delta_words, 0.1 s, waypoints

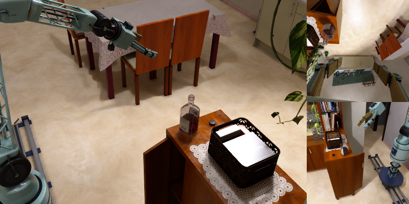R -37 800 1417, 56 62 55, -55 -22 81, 129. Camera 2344, 0 63 77, 100 0 0

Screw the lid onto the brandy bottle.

R right 31 down 13 near 18 tipnear 3 cw 3 tipleft 2 close 9
